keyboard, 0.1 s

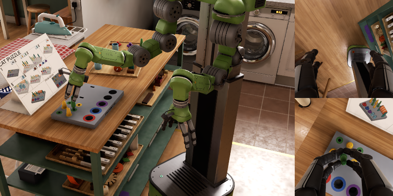R -371 909 1474, -37 93 -2, -14 -3 99, 0, tips 18 -7 146, 18 6 146, -18 13 146, -18 -15 146. L 132 889 1147, 0 100 0, -59 0 81, 126, tips 18 74 147, 18 -74 147, -18 -74 147, -18 74 147. Base. Camera 1016, 0 53 85, 100 -1 0

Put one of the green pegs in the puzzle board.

R> f1
